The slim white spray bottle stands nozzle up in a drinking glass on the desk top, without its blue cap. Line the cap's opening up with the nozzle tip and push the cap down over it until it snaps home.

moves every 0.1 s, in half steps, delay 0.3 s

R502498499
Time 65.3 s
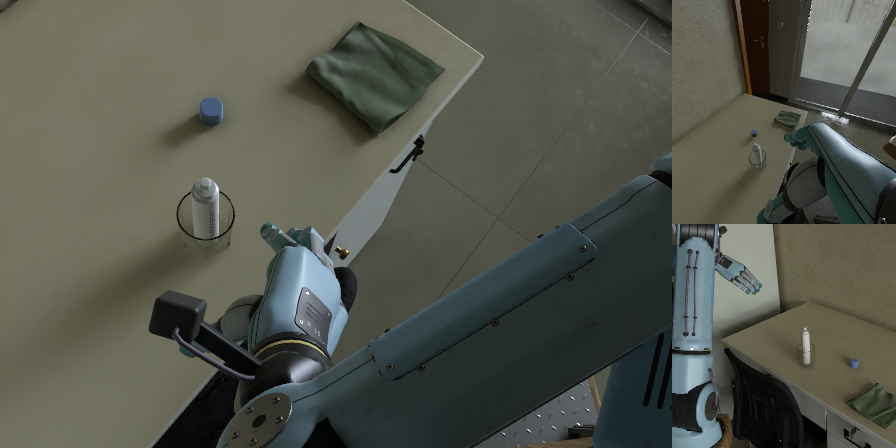C565 R500658302456585528554500584096t515488623i521606624m504606625r487607622l472604602e590590305

hold
Ri501500500r500489501l500498501
Ri502500500m501500500r500458494l502476507
Rm502500500r502436467l506446496
Rm502500500r503448447l507438468
Ri501500500r502476454l504461454
Rr501496475l501488464
Rr500500493l500500483
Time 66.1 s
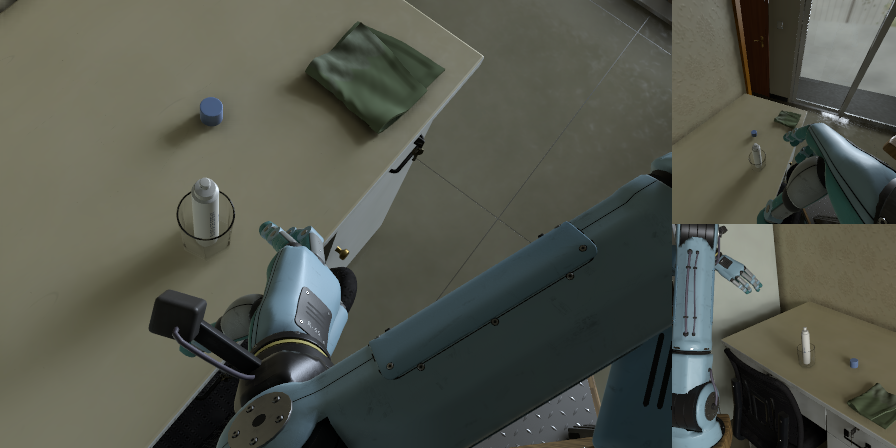C565 R500658302456585528554500584096t515488623i523605624m505606625r488565615l474579609e590590305

Ri500498501r500500497l501500495
R502502506500498500500t500504501i500493501m500496500l501500497
R501506515500496500500t500507501i500490501m500493500r500500499
R501516532499492498500t500510501i500489500m500490500
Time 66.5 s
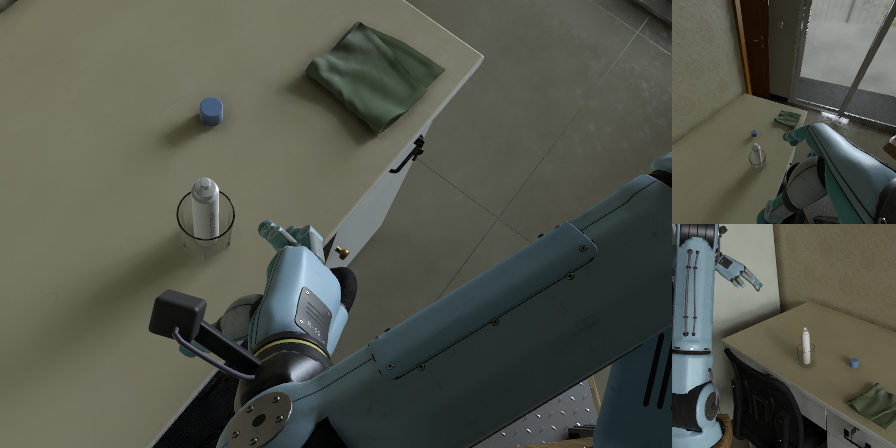C565 R500658302456585528554500584096t515488623i524605624m506606625r490540568l478539563e590590305

R500524551499488498500t500510501i500490500m500489500l500500499
R499536573500484496500t500511500i500490500m500489500
R499546590500480496500t500511500i500495500m500489500
R498554605500476494500t500505500i500496500m500495500
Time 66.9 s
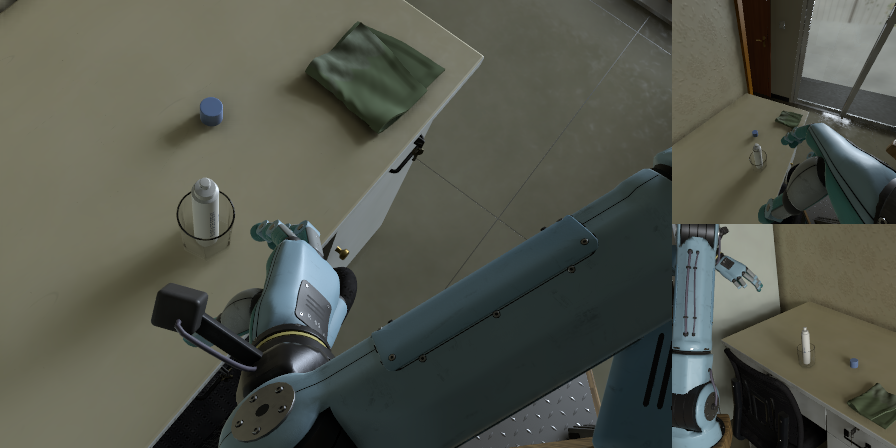C565 R500659304456585527553500585088t515495624i524595626m506600625r490540566l479539560e591589306

R499558613500474494500t500504500i500498500m500495500
R499560618500474494500t500502500i500499500m500499500
R497562618500474494500t500509500i500496500m500496500r500500498l500500499
R497564618500472494500t500501500i500499500m500499500r500500499l501500500
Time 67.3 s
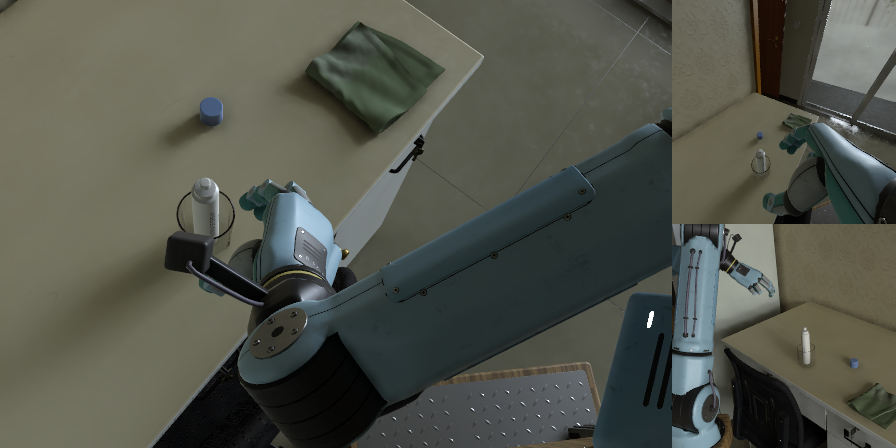C565 R499667318455587523543499590065t515507624i523586625m506587625r490540566l478539560e594588312

R496564617498472494500t500504500i500497500m500497500
R496566617498472494500t500497500i500501500m501500500r500500501
R495568615500474494500
R493570615500472494500m500501500
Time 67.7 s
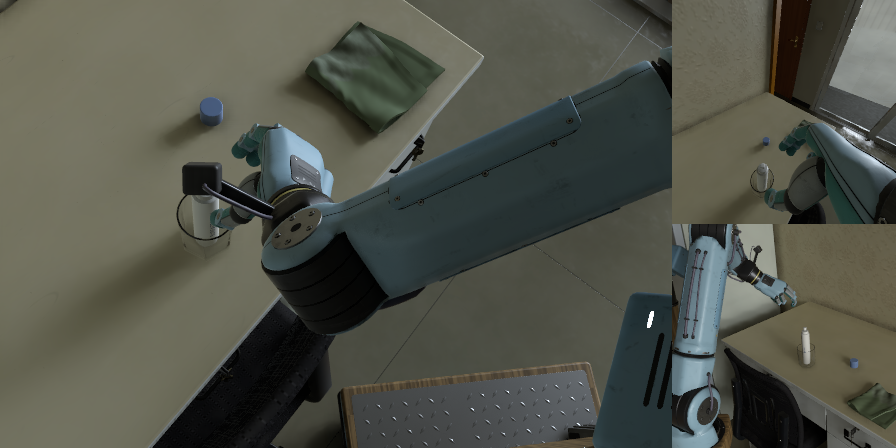C565 R499677337456588516529498596056t515512625i523583626m506584625r490540565l478539559e597587320

R493570613500472494500t500499500e485522552
R493572613500472494500
R491572610500474494500
R489576609500474494500
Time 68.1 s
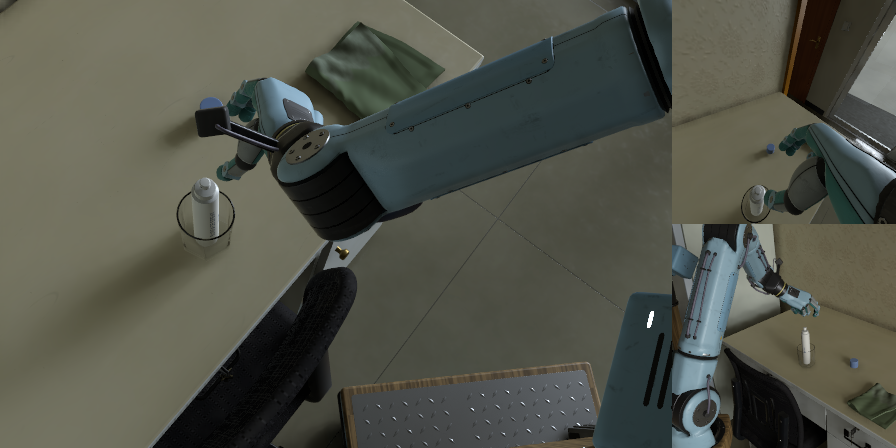C565 R497689356457590508513497599059t515509625i523584626m507584625r490540566l479539560e596589329

R489578609500474494500
R487584605500472496500
R484586602500472496500
R483590592499472496500
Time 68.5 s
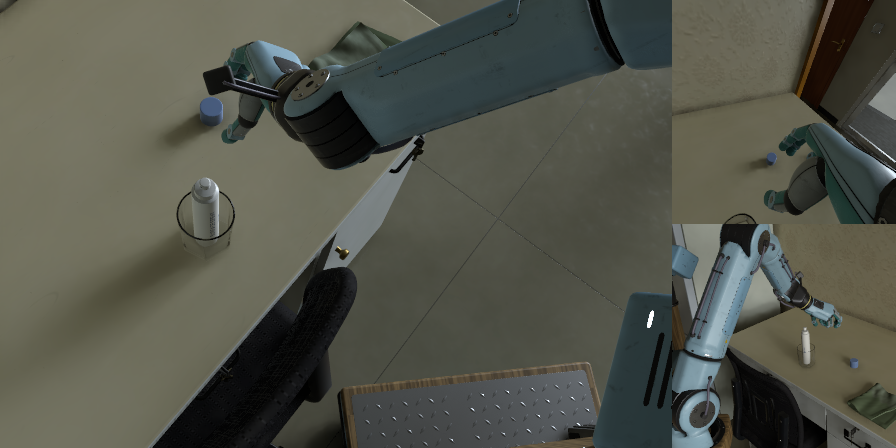C565 R496701374461592501497498600059t515509625i523584626m506584625r490540566l479539560e593595339

R479592582498474494500
R479590565500478496500
R479582546500480496500
R480566527501484497500
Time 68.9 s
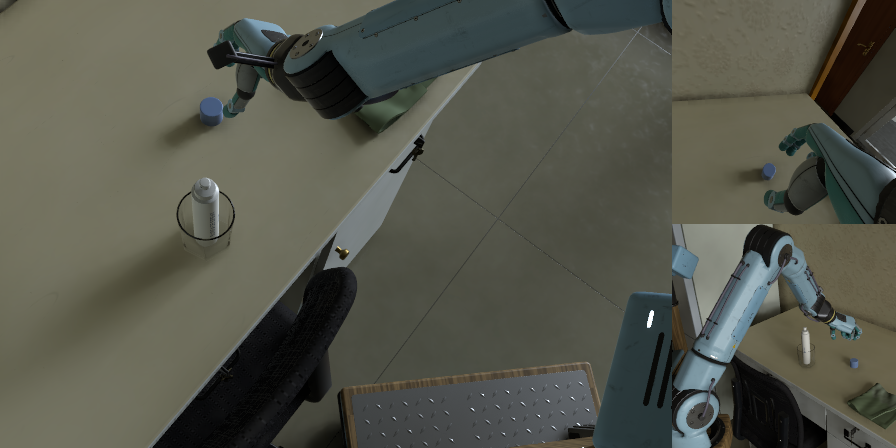C565 R494716391464593495481499598059t515509625i523584626m506584625r490540566l479539560e588604352

R484546510
R491528503500494500500
R496512500
hold
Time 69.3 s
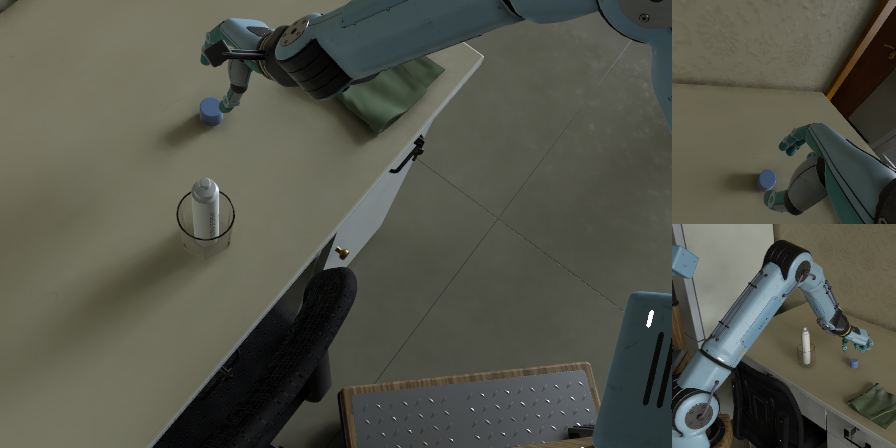C565 R491730400468594490469500595059t515509625i523584626m506584625r490540566l479539560e583615361

hold
hold
hold
hold
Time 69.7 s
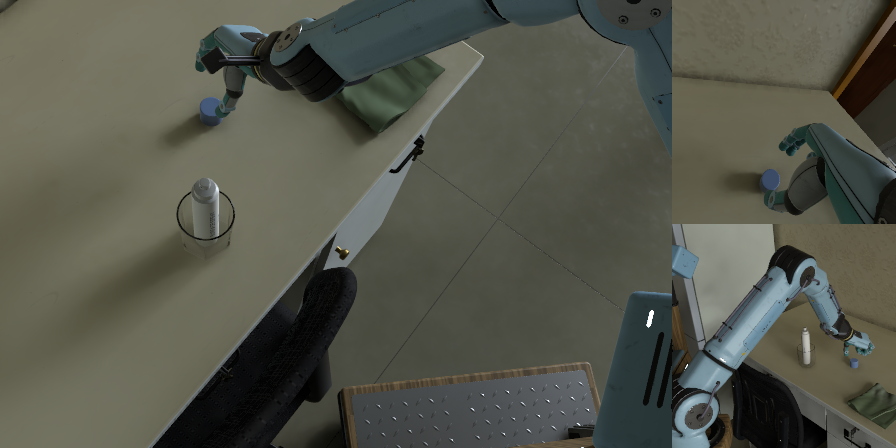C565 R489734401469594489467500594059t515509625i523584626m506584625r490540566l479539560e581618362

R501496497
R501494497
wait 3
R500506496
R499518492t500501500i500499500m500498500
R498536490t500502500m500499500
R498548490t500508500i500496500m500496500r500501499l500500499
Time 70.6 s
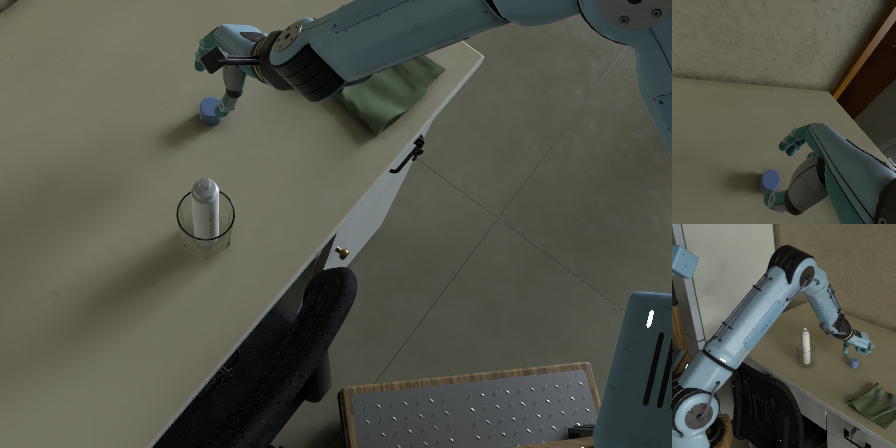C565 R489734401469594489467500594059t515509625i523584626m506584625r490540566l479539560e581618362

R499548492t500502500i500498500r500501500l499500500
R500542494t500504500i500495500m500495500l500500501
R500534496502500499500t500503500i500495500m500495500r500500501l500500501
R501526497t500502500i500499500m500499500
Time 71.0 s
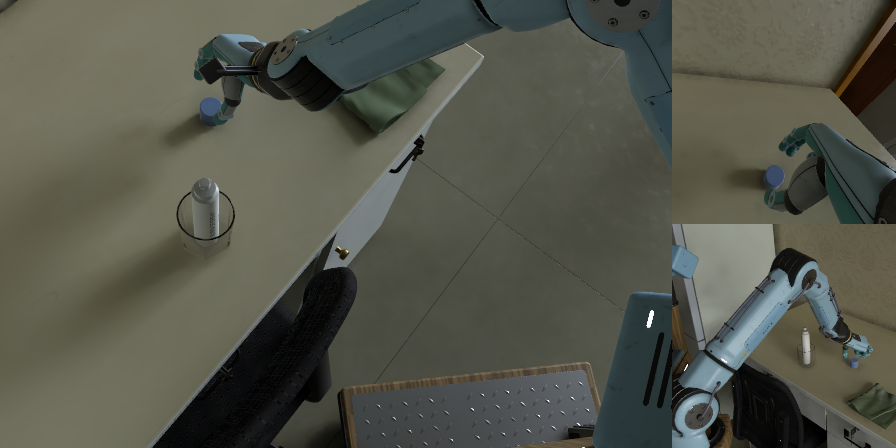C565 R489739399469594489467500594056t515512625i523583626m506583625r490540566l479539559e579621364

Rt500509499i500496500m500496499r500500498l500500498
Rt499500500i500499500m500499500r500500499l500500499
R502500499t500502500i500498500m500498500
Rt500507499i500495499m500495499r500500499l501500499
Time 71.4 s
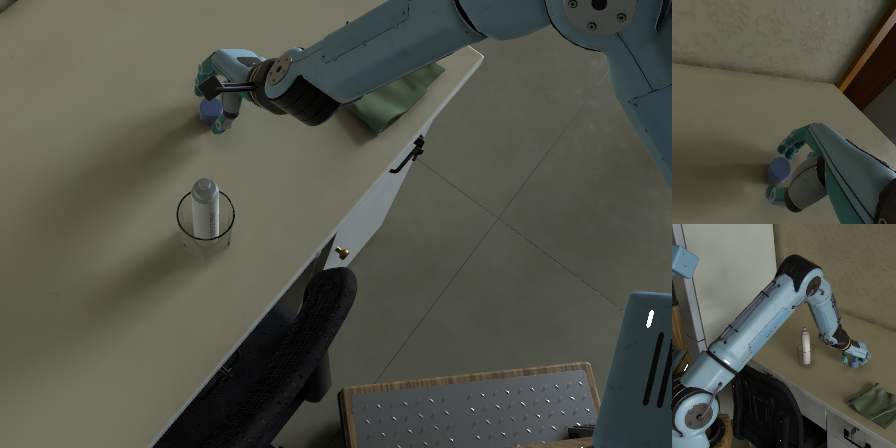C565 R488745399469594489467500594046t515516625i523577626m506577625r490541566l479539560e577626366

Rt500503500i500496500m500497500r500500501l501500501
Rt500504500i500495500m500496500
Rt500503501i500496501m500497501l500500501
Ri500495500m500496500
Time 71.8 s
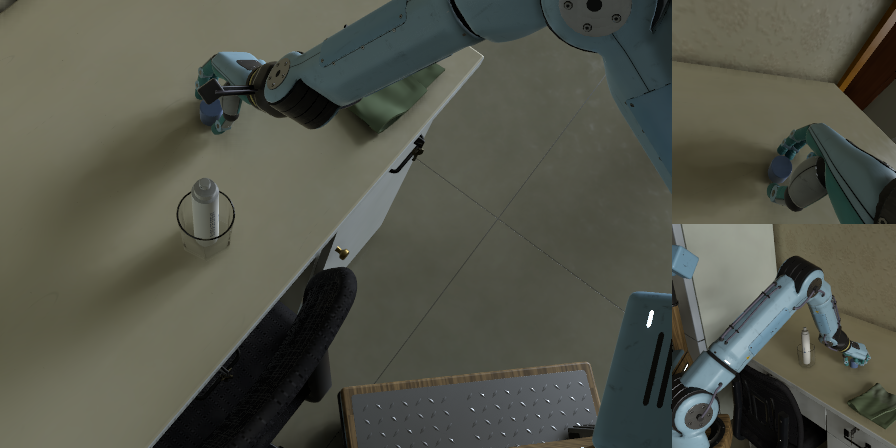C565 R489746399469595490467500594040t515520624i523575625m506575625r490540565l478539559e577626366

Rt500504500i500494500m500495500
Rt500500499i500498500m500495500
Rm500495500
Rt501513497i499494498m500497498r500500499l500500499
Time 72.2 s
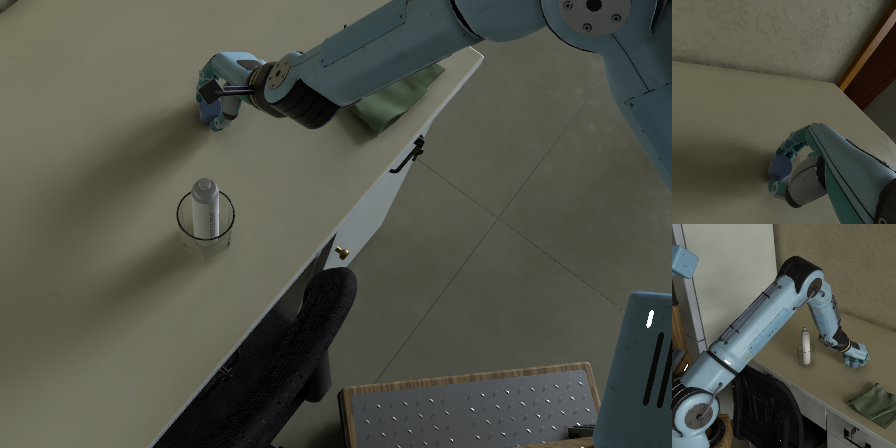C565 R489746399469595490467500594030t515524625i524570626m506570625r490540566l479539560e577626366

Rt502525494i499489497m500493497r500500497l500500497
Rt502525494i499489497l501500497
Rt502522494m500492497r500500497
Ri498488497m500491497r500500497l501501498
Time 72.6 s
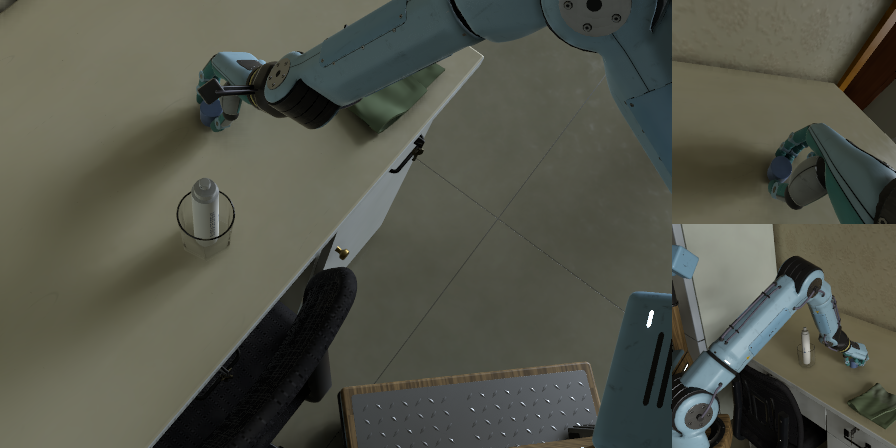C565 R489746399469595490467500594028t515524624i524568626m506566625r490540566l479539559e577626366

Rm500491496l501500498
Rt501521493i498487496m500490496r500500497l500500498
Rt501522493r500500497l500500498
Rl500500498
R499492498t502523492r500501497l500501498
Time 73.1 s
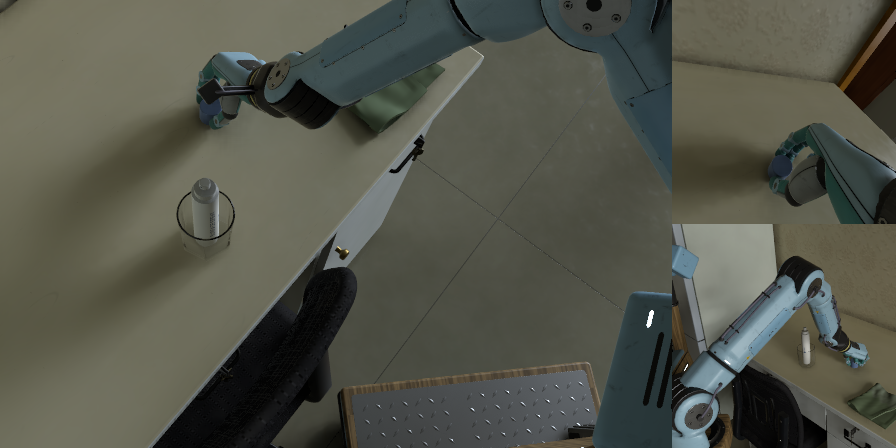C565 R489746399469595490467500594025t516527624i524568626m506567625r490540561l479540555e577626366

R499480498500496500500t502524492i498487496m499490496l500501498
R501462497500492500500
R501442497500488500500t503525492m499489496r499501499l500501499
R502422493500484500500t503525491i498486496
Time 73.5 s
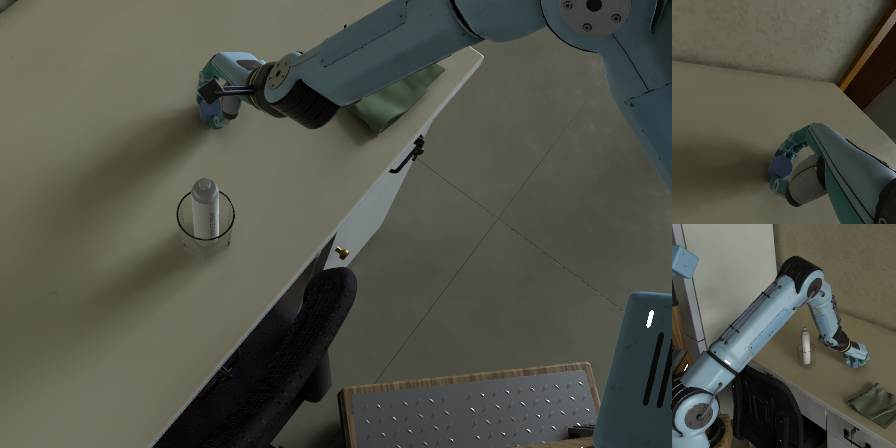C565 R489746399469595490467500594024t515527624i524567625m507567625r490540558l479540553e577626366

R501402487500480500500t503526491r499501499l500501499
R502386476502476499500r500501499
R502378465502474499500t503527490i498485495m500488495
R502376452502472499500
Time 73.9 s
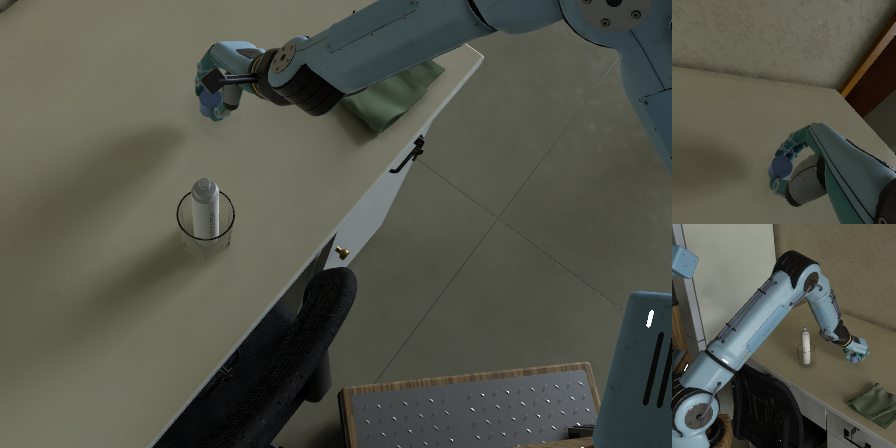C565 R488739399470595488462500592024t515527624i524567625m506567625r490542557l478541551e580621364

R503380439500472500500
R504390424500470500500
R505404411500470500500
R505418398502470499500
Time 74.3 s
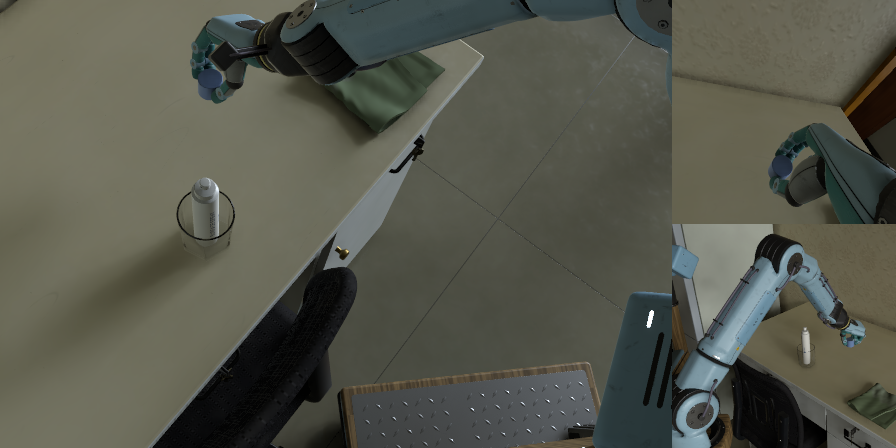C565 R489720394472595484449499586024t515528624i524567625m506567625r490542556l478542551e585608354

R505432385502470499500
R505448381502472499500
R504466379500474500500
R504486390499476498500e510480469
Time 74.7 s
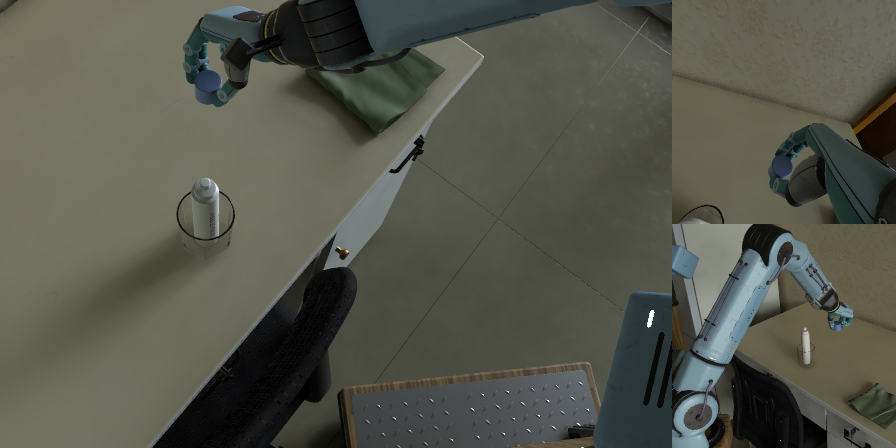C565 R489703380475595480435499576024t516528624i524567625m506567625r490542556l478542551e596598351

R503502405499478498500e497488469
R503512428500482500500e490492472
R504518452500488500500
R503518473
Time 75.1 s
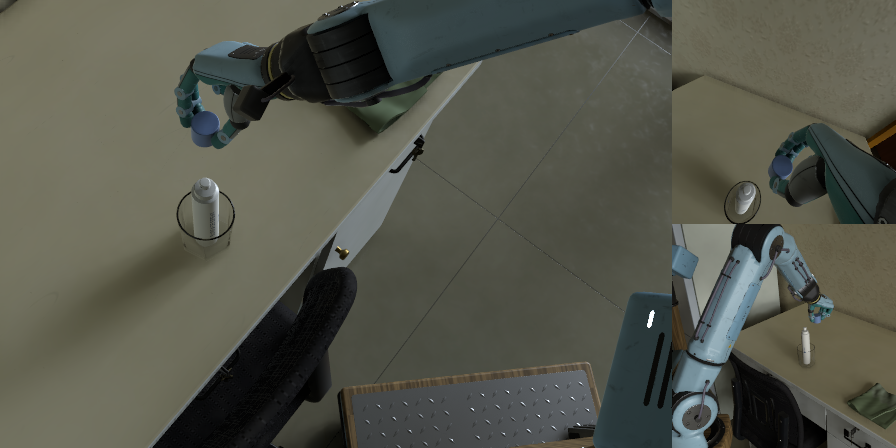C565 R490697361479595478425498566024t516528624i524567625m506567625r490542556l478542551e601593347

hold
R502504495500498500500
R501500497
hold
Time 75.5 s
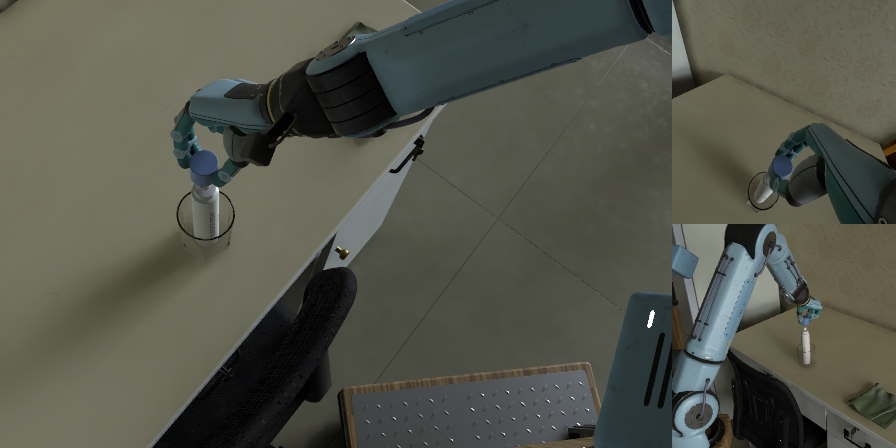C565 R490699351481595476420499559024t516528624i524567625m506567625r490542556l478542551e599592343

hold
hold
Rt501527490r500501500
R502502499
R502506499
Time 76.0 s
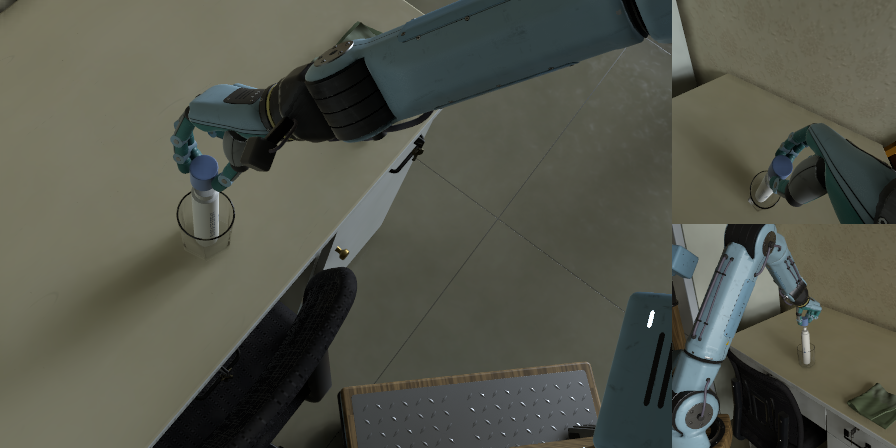C565 R490700351481595476419499559024t516528624i524567625m506567625r490542556l478542551e598593343

R502510499503500501500
R502512499e487502483
R501514497e488504492
R502514499502500499500e493506505
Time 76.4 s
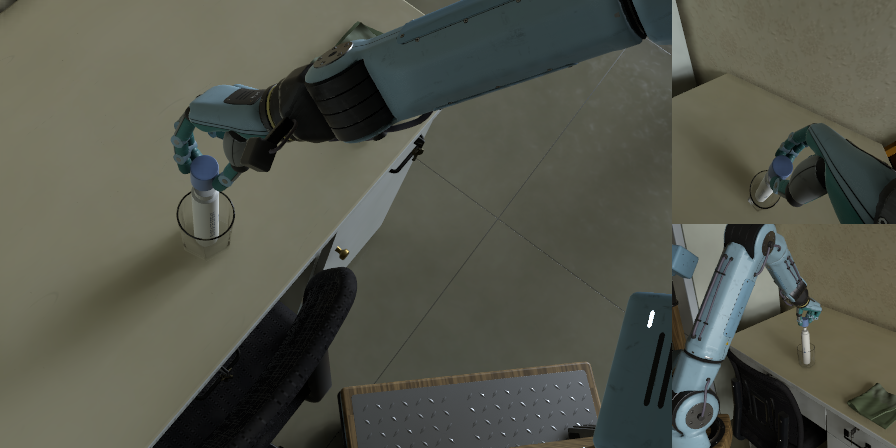C565 R490701351481595476419499559024t515528624i524567625m506567625r490543556l478542551e598593342

R500514500e492508507
R500512500e495508508
R500512500e496508512
R501512497e497508514
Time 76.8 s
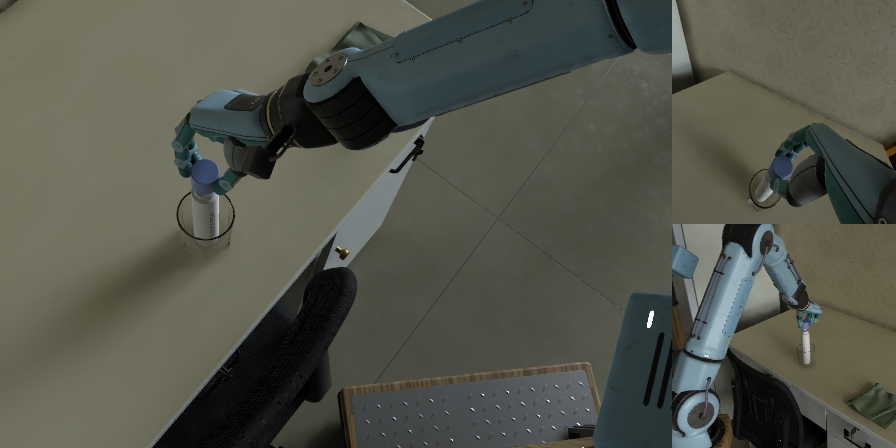C565 R490703351481595477419498559024t514527624i524567625m506567625r490543556l478542551e596593340

R501512497e496508518
R502512499e496510518
R502512499t504528490e496510518
R502514499e496510518
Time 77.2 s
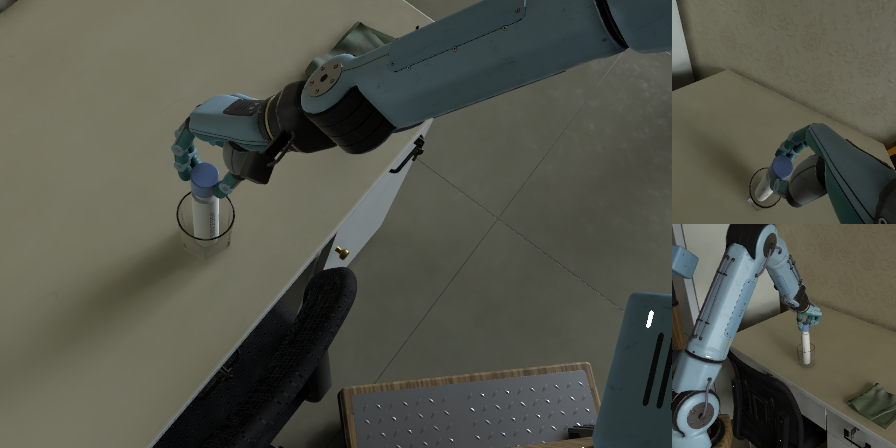C565 R490706351481596477419498559025t514527624i524567625m506567625r490543556l478542551e595595342

R501512497e496510518
R499512498e496512518
R500514500e497510514
R502516499e493510511
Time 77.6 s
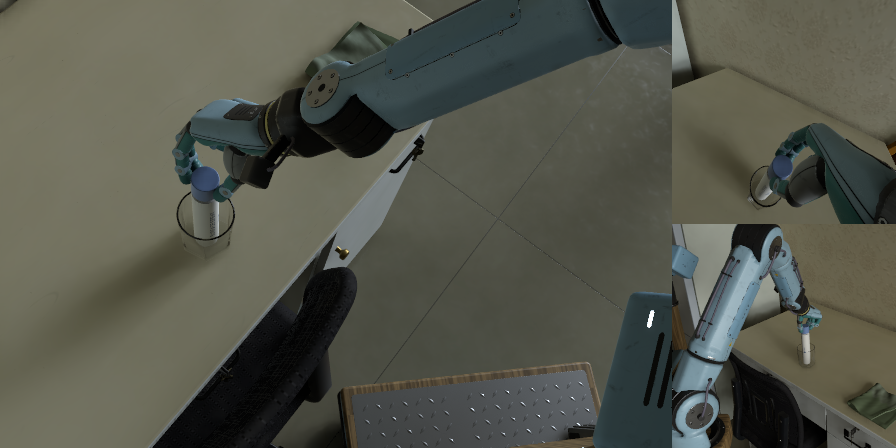C565 R490708351481596477419498559025t515527624i524567625m506567625r490543556l478542551e594596345

R501518497e493510511
R501518497500500500500e493510511
hold
hold
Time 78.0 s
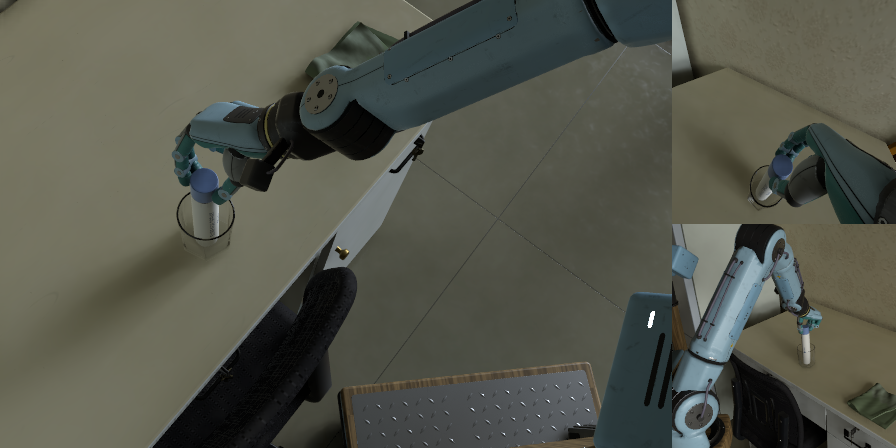C565 R490710351481595477419497559025t516527624i524567625m506567624r490543556l478542551e594597347

R501498497
hold
hold
hold
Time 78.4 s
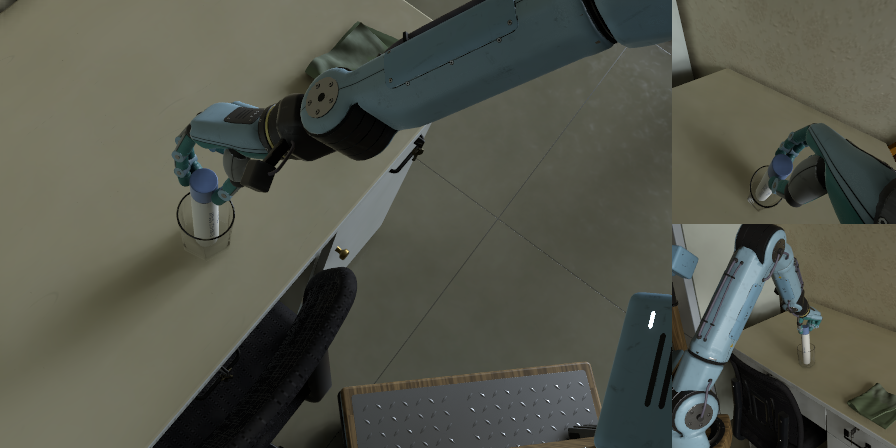C565 R490710351480595478419497558025t517527624i524567625m506567624r490543556l478542551e594597347

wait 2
R501500497
Rt501522493i498489497m500491497
R501498497t500508498i499496499m500497499
Rt500499500i500501500m500501500
hold
Rt500499500m500501500
